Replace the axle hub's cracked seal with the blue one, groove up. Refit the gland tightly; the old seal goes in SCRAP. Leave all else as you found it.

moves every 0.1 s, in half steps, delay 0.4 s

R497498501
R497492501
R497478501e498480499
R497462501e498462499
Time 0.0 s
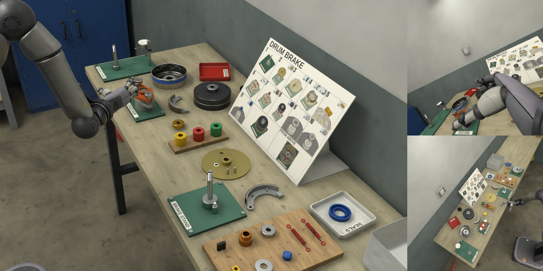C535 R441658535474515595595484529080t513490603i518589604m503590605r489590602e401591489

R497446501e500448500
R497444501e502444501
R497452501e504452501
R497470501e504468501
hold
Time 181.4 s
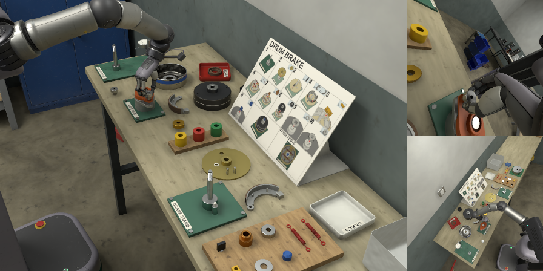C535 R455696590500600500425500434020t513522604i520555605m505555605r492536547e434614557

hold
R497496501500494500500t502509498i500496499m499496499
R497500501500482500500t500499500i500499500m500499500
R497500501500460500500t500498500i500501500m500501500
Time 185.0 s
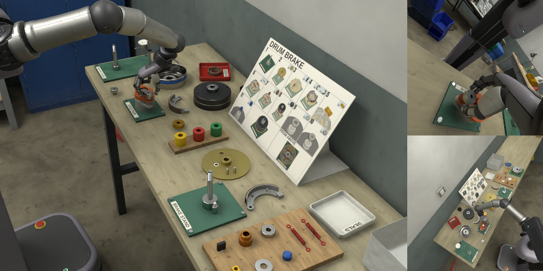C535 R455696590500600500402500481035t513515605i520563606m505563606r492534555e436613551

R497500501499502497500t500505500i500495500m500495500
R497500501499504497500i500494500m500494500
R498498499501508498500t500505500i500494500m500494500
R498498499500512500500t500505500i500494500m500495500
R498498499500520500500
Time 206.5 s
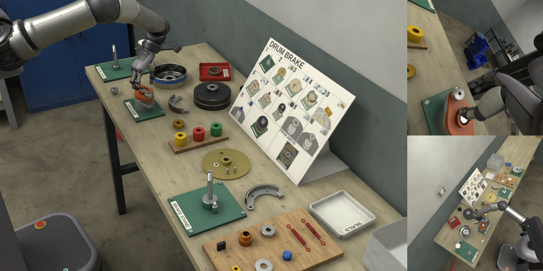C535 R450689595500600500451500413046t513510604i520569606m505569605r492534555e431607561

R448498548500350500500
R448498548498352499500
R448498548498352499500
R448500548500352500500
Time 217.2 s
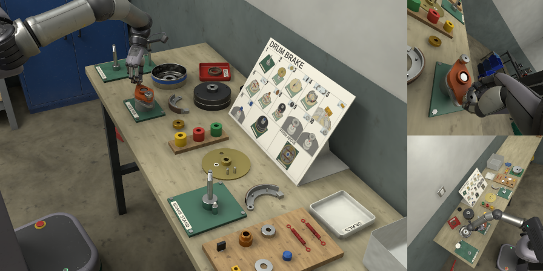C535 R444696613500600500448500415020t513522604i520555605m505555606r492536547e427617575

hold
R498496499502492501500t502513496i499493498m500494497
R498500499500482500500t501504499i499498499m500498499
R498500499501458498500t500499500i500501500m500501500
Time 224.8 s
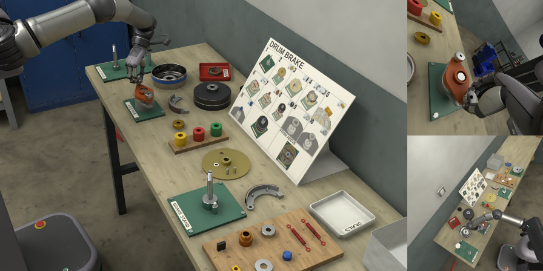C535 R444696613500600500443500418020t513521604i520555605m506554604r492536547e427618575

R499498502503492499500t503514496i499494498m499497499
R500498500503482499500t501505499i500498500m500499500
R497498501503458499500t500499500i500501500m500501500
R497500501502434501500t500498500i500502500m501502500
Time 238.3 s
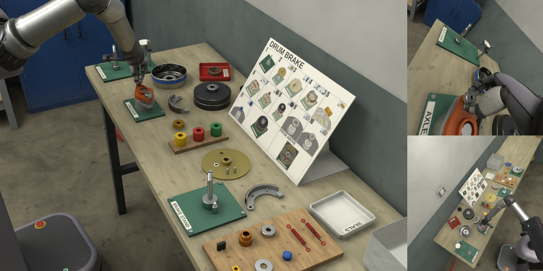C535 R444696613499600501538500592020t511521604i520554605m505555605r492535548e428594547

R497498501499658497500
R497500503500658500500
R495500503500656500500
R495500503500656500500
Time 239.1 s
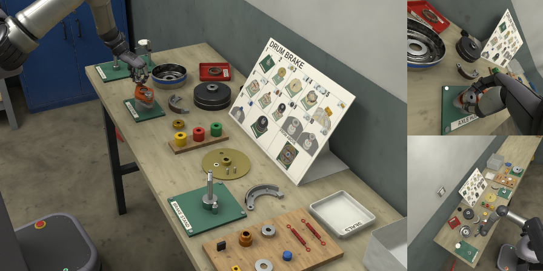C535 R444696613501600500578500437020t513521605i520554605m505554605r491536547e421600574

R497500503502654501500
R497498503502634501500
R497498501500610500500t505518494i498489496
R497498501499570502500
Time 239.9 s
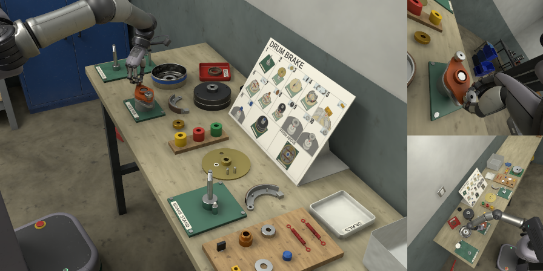C535 R444697613501600500443500418020t513522604i520555605m505555605r491536547e427619576

R498498499501492498500t501513497i498491498m500496499
R498498499501482498500t500504499i499497499m500498499
R498498499501460498500t500499500i500501500m500501500e487484513
R497500501500436500500t500498500i500502500m500502500
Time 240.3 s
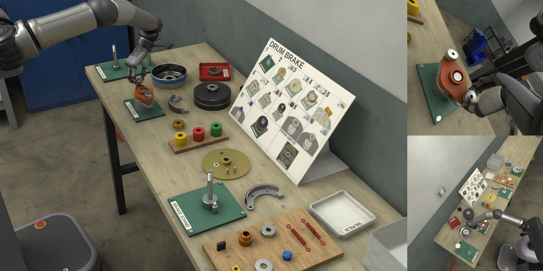C535 R444697613500600500435500424020t514522604i520555605m505555605r491536547e427619575

R497498501500404500500t500497500i500503500m500503500
R498498499500380500500t500496500i500504500m500504500
R498498499498364499500t499496500i500505500m500505500r500499504
R498498499498358499500m500504500
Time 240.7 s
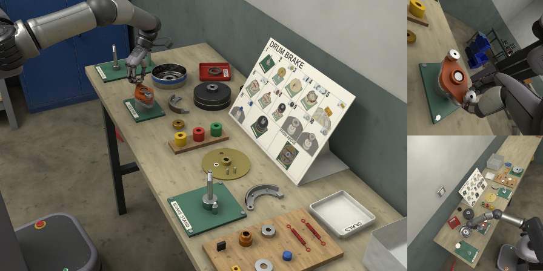C535 R444697613500600500445500417023t514520604i520557605m505556605r491536547e426617577

R498498499498358499500r500499505e480434489
R497498501500358500500r501499504
R497498501500358500500m500501500r501499504
R497498501500356500500
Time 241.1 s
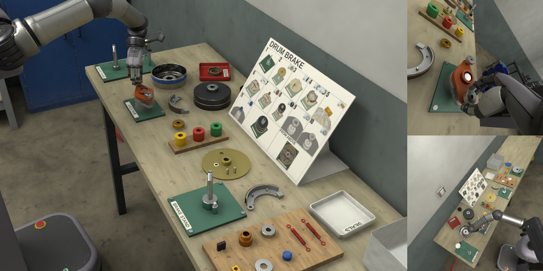C535 R444697613500600500506500400032t514516604i520562606m505561605r491535549e423610578

R498498499500356500500
R496498499500356500500
R496498499498358499500
R494498500498358499500
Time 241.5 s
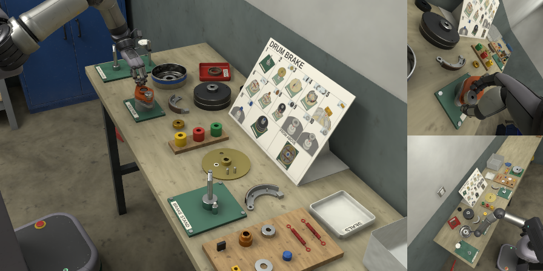C535 R444697613500600500576500435035t513516604i520563606m505563605r492534554e421600574

R494498500500358500500
R496498501500360500500
R496500499500374500500
R497500497500394500500
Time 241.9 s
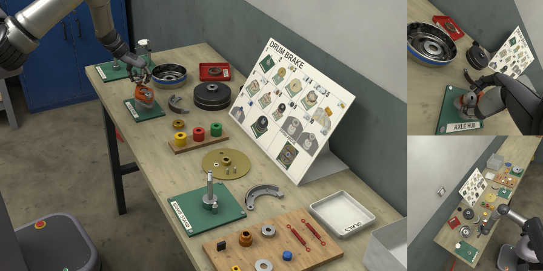C535 R444697613500600500600500509035t513516604i520563606m505563605r492534555e422592564

R499500497500430500500
R498498499
hold
hold
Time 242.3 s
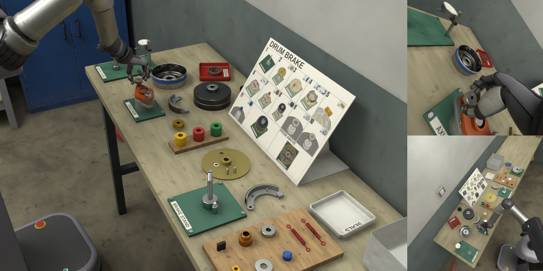C535 R444697613500600500567500574035t513516604i520563606m505563605r492534555e426592551

hold
hold
hold
hold
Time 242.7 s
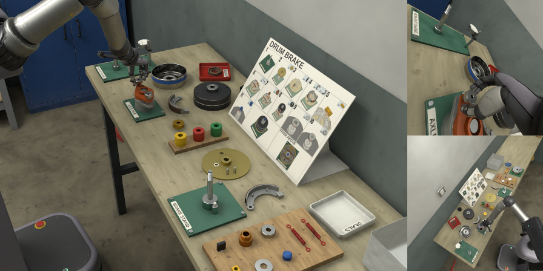C535 R444697613500600500548500588035t513516604i520563606m505563605r492534555e428593548

R499500504
hold
hold
R497498501
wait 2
Rt499505500i500494500m500495500
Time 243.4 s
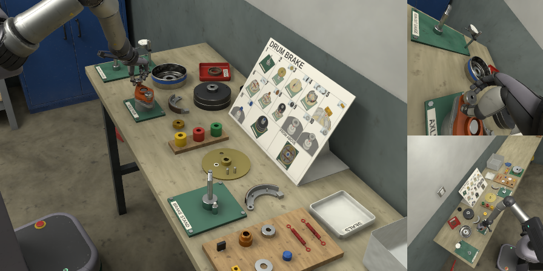C535 R444697613500600500548500588035t513516604i520563606m505563605r492534555e428593548

R498498499500504500500
R498496499500506500500t500505500i500494500m500495500
R498498499501512498500t500504500i500495500m500495500
R497498501501518498500t500501500i500499500m501500500
R497498501500530500500t501513497i499493498m500495498r500500499
R497498501500552500500t503526491i498488496m500490496r500500498e487492532
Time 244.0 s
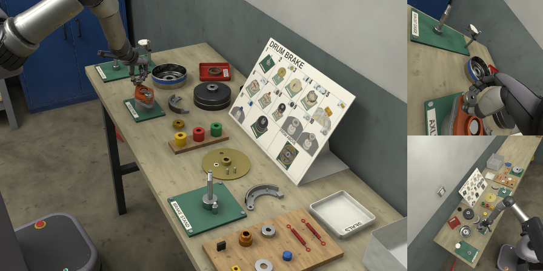C535 R444697613500600500550500587026t513520605i520558606m505558605r492534555e427593548

R497498501500574500500t504533485i498484493m499485493r500500497
R499498502500600500500t504531486i498484494
R499498502500618500500t504532485i498483494m499484493r500500498
R499496502500630500500i497483494r500500498e465504587
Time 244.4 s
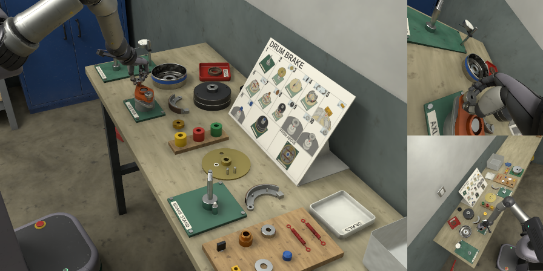C535 R444696613500600500562500579021t512522604i520555605m505557605r492534554e426592551

R499496502499636497500t505532485r500500498
R500498500498638499500t506530487i497485495m500486494r500500498
R498498499500640500500t506526490i497488496m500489496r500500498
R498498499500640500500t506523492i497490497m501491497r500501498
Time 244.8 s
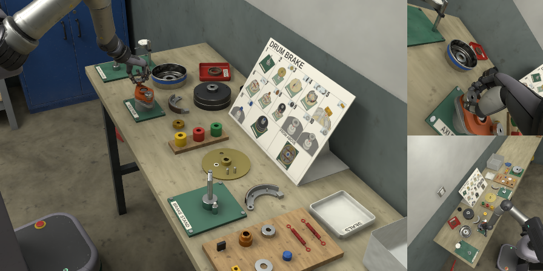C535 R444697613500600501595500531019t511523604i521554605m504555604r492534551e421591563

R498498499500640500500t505519494i497491497m501492497
R496498499500638500500t504516496i498492498m501493498
R496498501502638501500t504514496i499493498m500494498r499501499
R496498501502638501500t504513496
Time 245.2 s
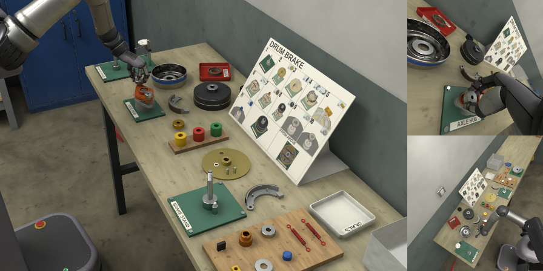C535 R444696613500600500590500456019t511523604i520554605m504556605r492534549e419597573

R496498501502638501500
R497498501500636500500t503519494i498489496m500491496r500501499
R497498501499634502500t504526490i497485495m500487495
R497498501499622502500t504530487i497483494m499485494
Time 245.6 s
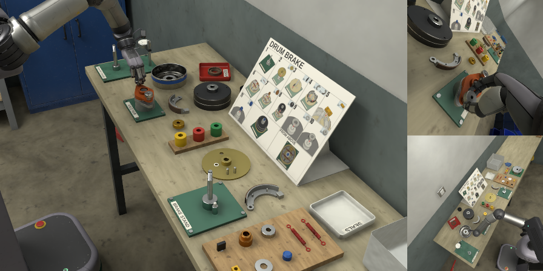C535 R444696613501600500533500406020t513522604i520555606m505556605r491535548e421607578

R496498501500602500500t505532485i497482493m499484493
R496498501500568500500t505531486m499485493
Rt505529487i497483494m500486494
Rt504527489i497485495m500487495
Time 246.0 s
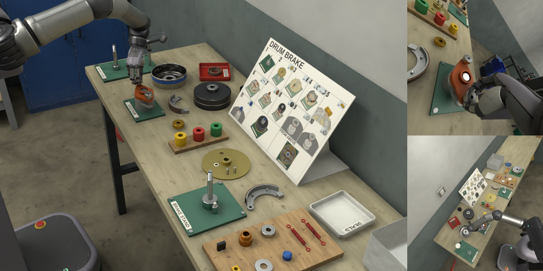C535 R444697613500600500460500408019t513523604i520555605m505556605r491536547e425616578

Rt504523492i498487496m501489496
Rt503520493i499488496m501491497
Rt502517495i499490497m501493497
Rt501509498i499495499m500496499
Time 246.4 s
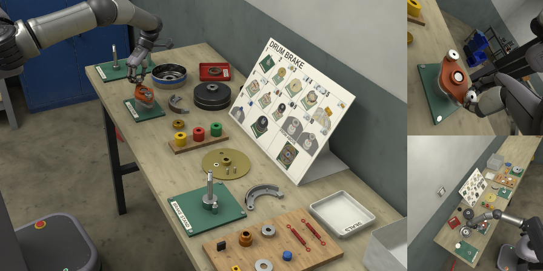C535 R444697613500600500435500424019t513523604i520555605m504555605r491536547e427619576

Rt500501500i499500500m499500500
R497498501t500499500i499502500m499501500
Rt500498500i499503500m499503500
Rt500497500i499504500m500504500
Rt499493500i500507500m500508500r500499502
Rm501505500r500499504
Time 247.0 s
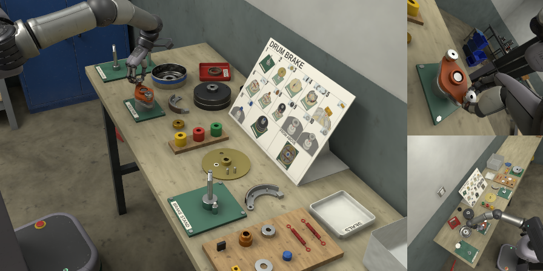C535 R444696613500600500435500424023t513521605i520557606m504557605r491536547e427619576

Rt500496500r500499504
Rt500499500r500499505
Rr500499504
R498492499500492500500r500499504
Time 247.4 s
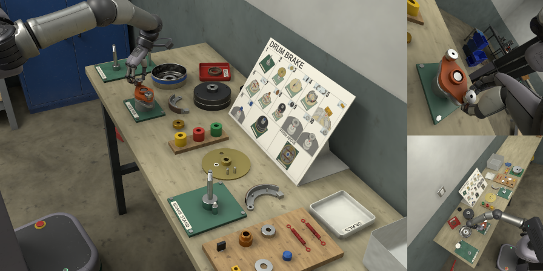C535 R444696613500600500435500424035t513515605i520563606m505563605r491535549e427619576

R498484499500474500500i500499500
R499472497500444500500
R499460496501406498500
R504458487501376498500
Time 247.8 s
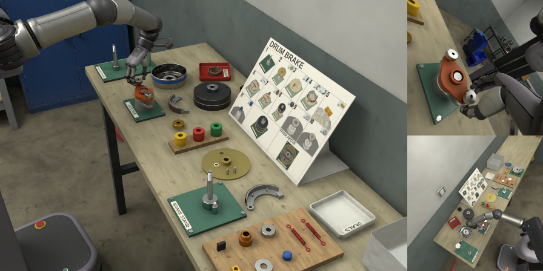C535 R444696613500600500437500423037t513514605i520565606m505564605r491534555e427619576

R508466475500356500500
R513480466498348499500
R517490461498344499500
R517496461498342499500e493420437
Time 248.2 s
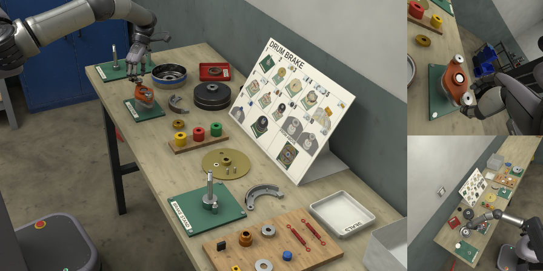C535 R444692612501600501473501404037t513514605i520564606m505564605r491534555e425612576

R516496463498342499500
R514498463498344499500
R512498464498344499500
R512498464498344499500
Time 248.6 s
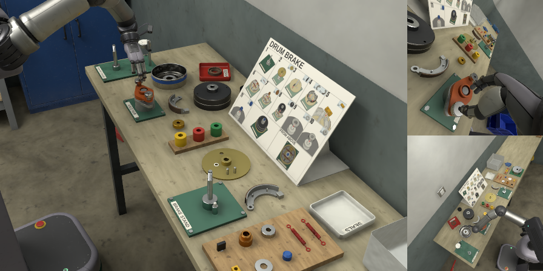C535 R447689607501600501555500416037t513514605i520564606m505564605r491534555e423599569

R511498466498342499500
R511500466498342499500
R512500464500342500500
R512502462500344500500
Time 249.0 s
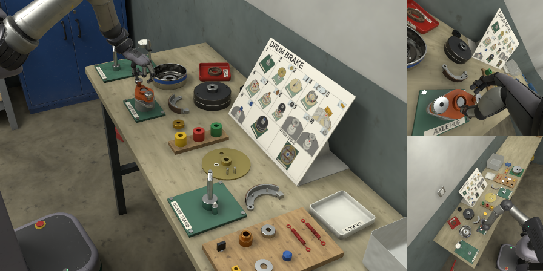C535 R450689601501600500599499488037t513514605i520564606m505564605r491534555e424589553

R513502460500342500500
R512512464498344499500
R509526471498346499500e530548487
R505538478498364499500e536556512
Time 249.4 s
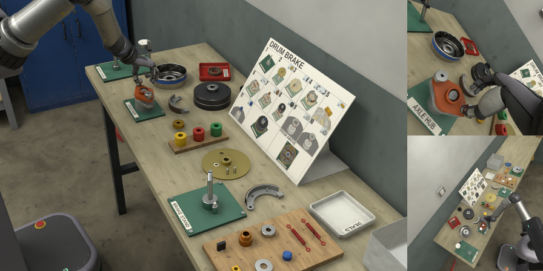C535 R453689595500600501573500568037t513514605i520564606m505564605r491534555e425588532

R501538490500394500500e534554524
R497528495500430500500e527542521
R496516499500462500500
hold
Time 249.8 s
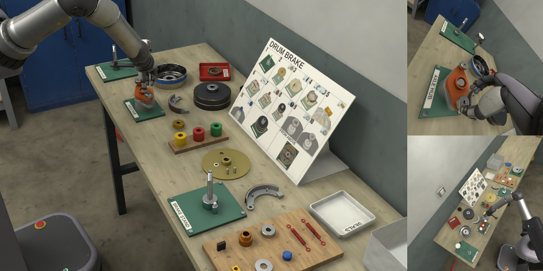C535 R455692590501600500498500600037t513514605i520564606m505564605r491534555e428594527

hold
hold
hold
R497498503500502500500t500505500i500494500m500495500
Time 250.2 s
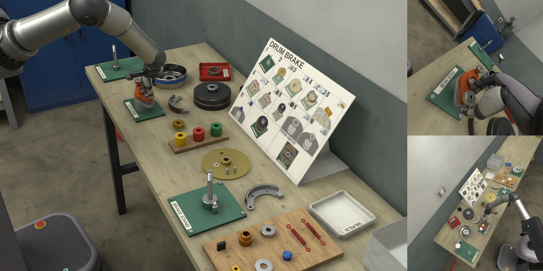C535 R455696589501600500467500594037t513514605i520564606m505564605r491534555e432599530

R499498504500504500500
R499498504500508500500t500505500i500493500m500495500
R499498502500512500500t500505500i500495500m500495500
R497498501500520500500t500505500m500495500
R497498501500530500500t500507499i499496499m500498499
R497498501500552500500t502520494i498489497m500493497r500500498
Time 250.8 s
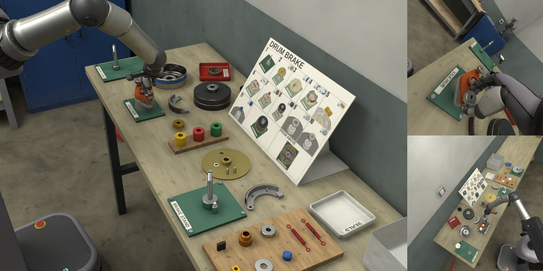C535 R455696590500600500468500595028t513518605i520559606m505559605r491534555e432599530

R497500501500574500500t504531487i498484494m499487494
R497498501500604500500t505532486i498483494m499487494r500500497
R497498503500626500500t505533486i497481493m500485494
R497498503500642500500t506531487i496483494r500500498
